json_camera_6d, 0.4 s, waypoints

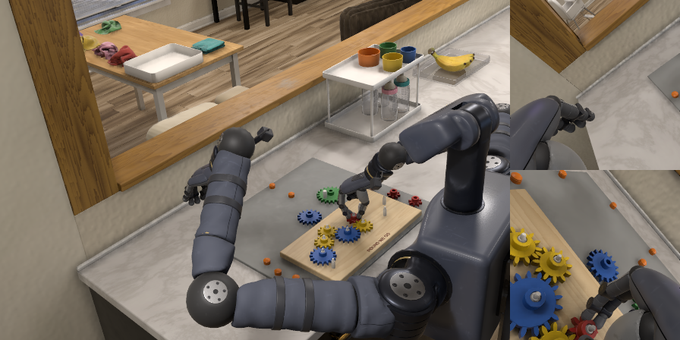R 278 123 1779, 10 85 52, -91 -13 39, 12, tips 15 31 124, 24 58 125, 7 58 125, -10 43 56, -22 42 51. L -82 79 1406, 9 85 52, 72 31 -63, 96, tips 15 12 123, 21 -106 124, 4 -106 125, -13 -107 122, -28 -104 102. Base. Camera 1109, -10 -85 -52
{"right": {"position": [0.278, 0.123, 1.779], "rotation": [-0.397, 0.511, -0.763, -0.913, -0.131, 0.387], "gripper": 0.012, "thumb": [0.015, 0.031, 0.124], "index": [0.024, 0.058, 0.125], "middle": [0.007, 0.058, 0.125], "ring": [-0.010, 0.043, 0.056], "little": [-0.022, 0.042, 0.051]}, "left": {"position": [-0.082, 0.079, 1.406], "rotation": [0.691, -0.434, 0.578, 0.716, 0.307, -0.627], "gripper": 0.096, "thumb": [0.015, 0.012, 0.123], "index": [0.021, -0.106, 0.124], "middle": [0.004, -0.106, 0.125], "ring": [-0.013, -0.107, 0.122], "little": [-0.028, -0.104, 0.102]}, "base": [0.000, 0.000, 0.000]}

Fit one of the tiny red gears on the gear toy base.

{"right": {"position": [0.278, 0.123, 1.778], "rotation": [-0.399, 0.511, -0.761, -0.912, -0.133, 0.389], "gripper": 0.018, "thumb": [0.015, 0.029, 0.124], "index": [0.024, 0.062, 0.125], "middle": [0.007, 0.062, 0.125], "ring": [-0.010, 0.043, 0.056], "little": [-0.021, 0.041, 0.051]}, "left": {"position": [-0.082, 0.079, 1.406], "rotation": [0.683, -0.436, 0.586, 0.724, 0.299, -0.622], "gripper": 0.096, "thumb": [0.015, 0.012, 0.123], "index": [0.021, -0.106, 0.124], "middle": [0.004, -0.106, 0.125], "ring": [-0.013, -0.107, 0.122], "little": [-0.028, -0.104, 0.102]}, "base": [0.001, 0.000, 0.001]}
